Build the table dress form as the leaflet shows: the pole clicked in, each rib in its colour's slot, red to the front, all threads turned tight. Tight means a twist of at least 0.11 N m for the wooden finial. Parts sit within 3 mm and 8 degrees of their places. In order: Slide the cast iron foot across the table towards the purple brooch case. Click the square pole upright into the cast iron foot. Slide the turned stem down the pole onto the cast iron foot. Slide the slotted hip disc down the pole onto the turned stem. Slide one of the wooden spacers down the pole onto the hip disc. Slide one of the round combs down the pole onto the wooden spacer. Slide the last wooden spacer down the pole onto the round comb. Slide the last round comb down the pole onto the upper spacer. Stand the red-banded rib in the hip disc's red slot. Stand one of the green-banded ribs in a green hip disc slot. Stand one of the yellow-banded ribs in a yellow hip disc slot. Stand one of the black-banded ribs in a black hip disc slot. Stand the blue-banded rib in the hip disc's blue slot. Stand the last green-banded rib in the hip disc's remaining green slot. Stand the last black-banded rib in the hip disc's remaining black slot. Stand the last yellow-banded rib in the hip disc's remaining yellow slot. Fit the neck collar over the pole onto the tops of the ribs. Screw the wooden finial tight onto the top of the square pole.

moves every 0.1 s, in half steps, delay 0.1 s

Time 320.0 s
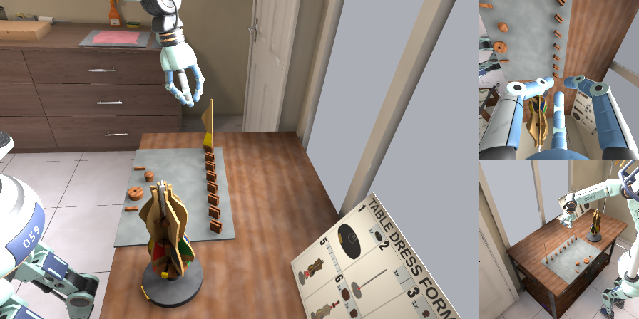C537 R470594442526596490594472481020t500482646i516509646m484509647e392504398

R495558597474440497500
R495556595474440497500
R496558593472442498500
R495558595470442498500
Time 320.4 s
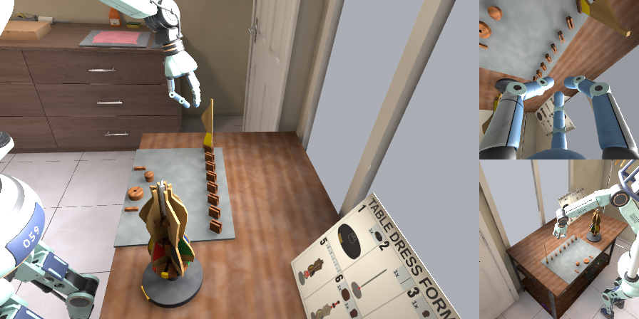C537 R470605460533593485593471524020t500482646i516509646m484509647e396511411

R495556595469442500500
R495558595467442502500
R498558593467444502500
R496556591469448502500
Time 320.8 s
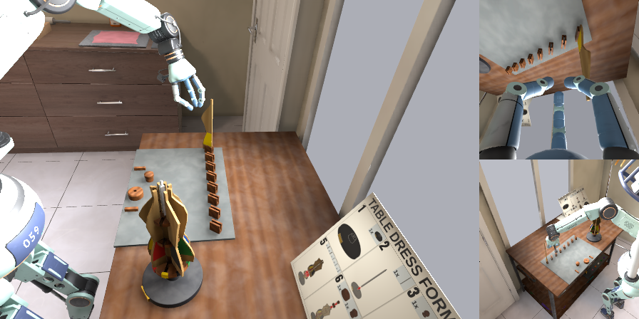C537 R469619483541588478569486571020t500482646i516509646m484509647e399532433

R497548579473454501500
R497528546484472499500
R499510516494490499500
hold
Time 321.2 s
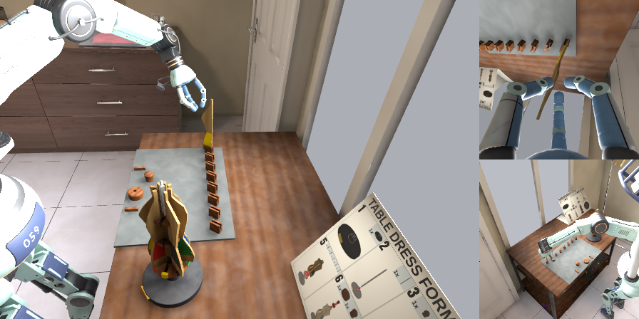C537 R468627497547585475547500588020t500482646i516509646m484509647e398544442

hold
R517510487502498500500
R531518478502496500500
R538520475
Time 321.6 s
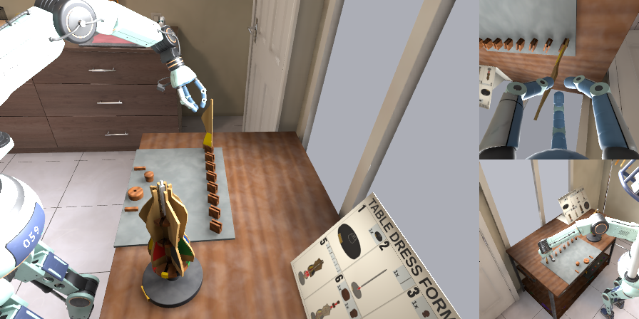C537 R471629495547585476546500589020t500482646i516509646m484509647e400544441

R534516480
R521510488
hold
hold
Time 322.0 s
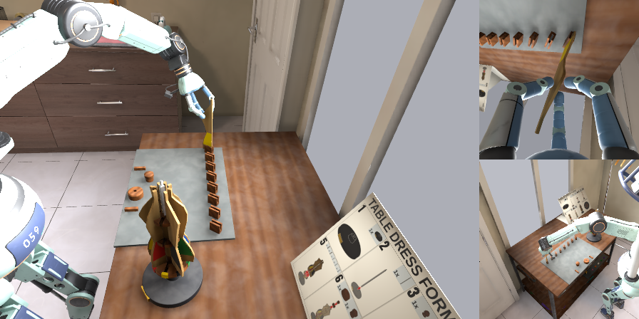C537 R476631492547585477545500589020t500482646i516509646m484509647e402545440

Rt500505500i497498500m505498500
hold
Rt500505500i497498500m505498500
Rt500505500i496498500m505497500
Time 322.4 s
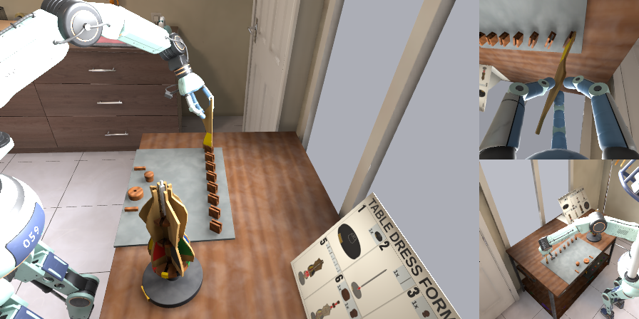C537 R476631492547585477545500589013t500486647i513508646m488507647e402545439

Rt500505500m505497500
Rt500500499i496498500m505497500
Rt500499499i496497500m500499499
Ri496497500
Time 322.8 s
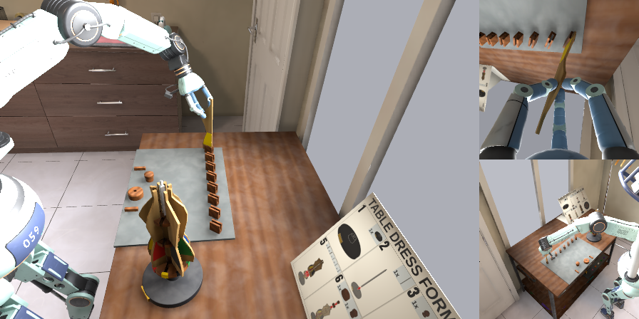C537 R476631492547585477545499589008t500488647i511507647m491506648e402545439

Ri496497500
Ri495497500
Rt500504498i495496496m505497497
Rt500511494i487492490m514492491
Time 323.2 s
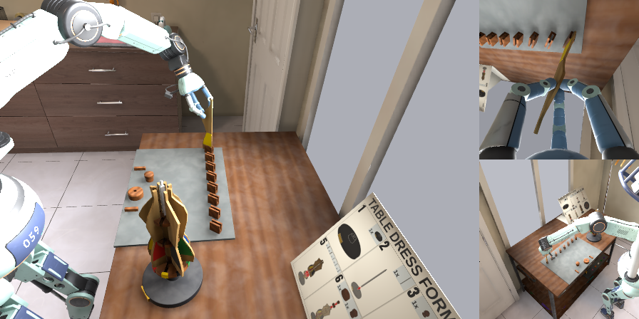C537 R476631492547585477545499589006t500486647i506505648m491506646e402545439

Rt500518490i480487483m522487485
Rt500519490i479487483m522487484
Rt500518490
Rm520488485
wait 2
R502464500
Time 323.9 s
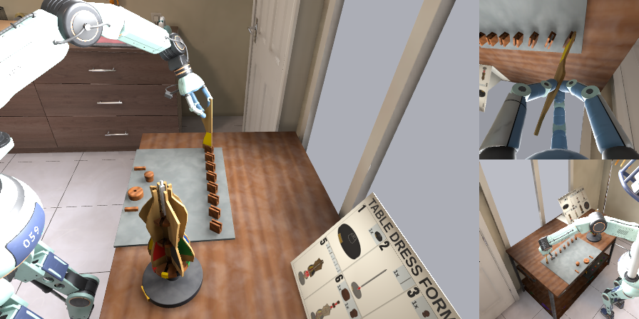C537 R476631492547585477545500589000t500488645i505504645m494504644e402545440

R502428500
R500412500
R498418491502506498500
R496432456517524497500
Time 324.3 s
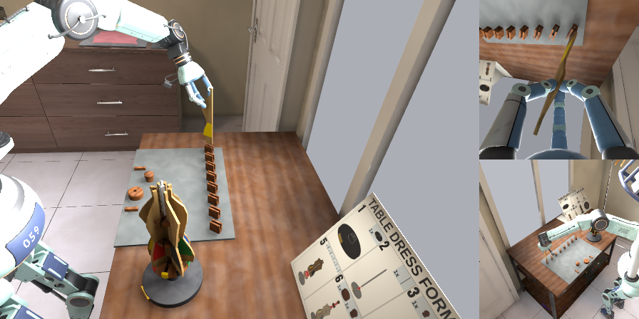C537 R476617492547585477546499589000t500488645i505504645m494504644e400538436

R494448417531544496500
R494456399538552495500
R492460398540554496500
R492460398539556498500
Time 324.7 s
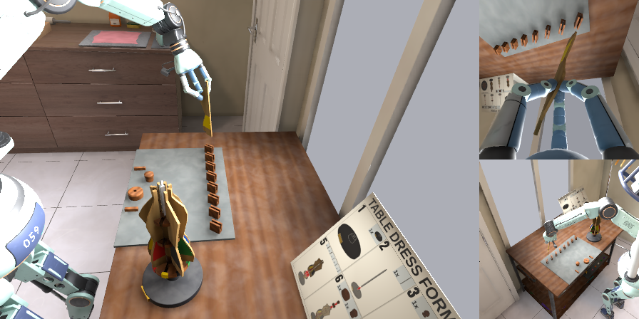C537 R475606474544588483570478568000t500488645i505504645m494504644e397517419

R492458398539556500500
R494458399536556501500
R493460401535556501500
R493460401534556503500
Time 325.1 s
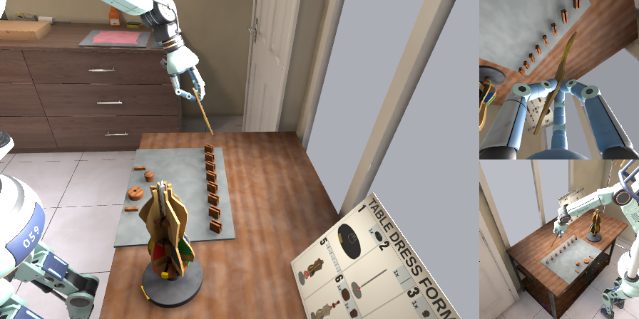C537 R474597452540591492590463524000t500488645i505504645m494504644e391503400

R494460399536558503500
R493460401534556505500
R494460399531558508500
R493460401531558510500
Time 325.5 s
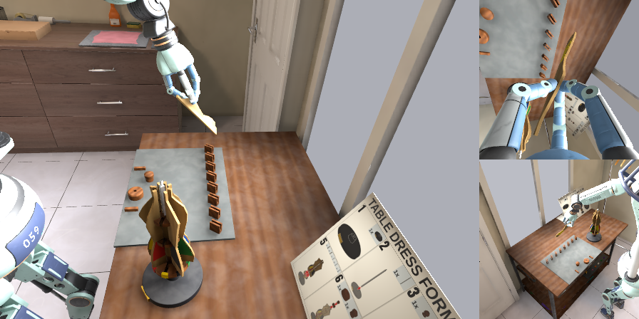C537 R472589433536593500591465479000t500488645i505504645m494504644e384497387

R494460399533558509500
R492460398531558510500
R492460398530558512500
R493460401528558514500
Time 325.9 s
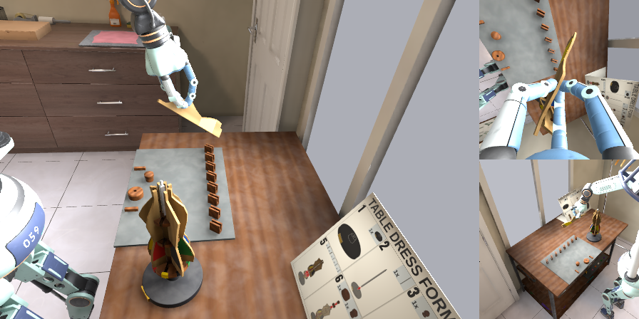C537 R470579408530595510570485431000t500488645i505504645m494504644e372492374

R494460399527558516500
R494462399527558516500
R494462397527560518500
R494460397525560519500
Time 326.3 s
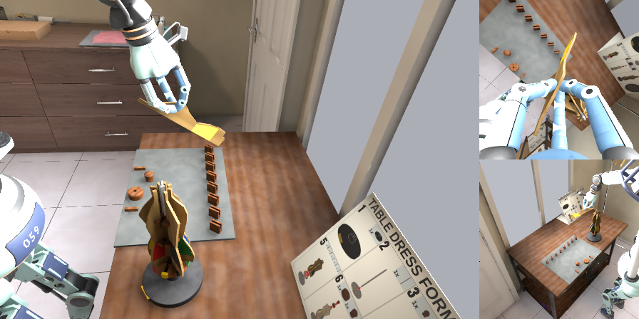C537 R469572389526595518539506408000t500488645i505504645m494504644e368491371

R495462401524558521500
R493462401524558523500
R494462399524558523500
R494462397524558525500
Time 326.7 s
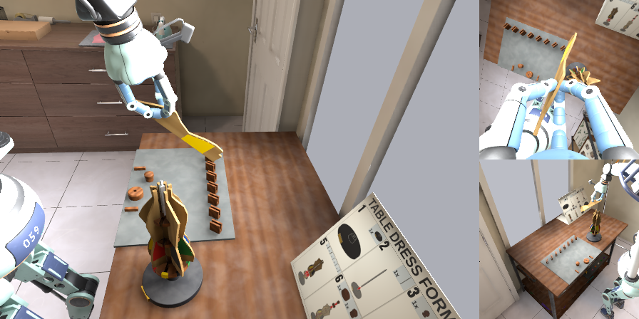C537 R467562365521594527487530406000t500488645i505504645m494504644e371492368

R494462397521558527500
R494462399521556529500
R493464401521556529500
R495464401518556530500
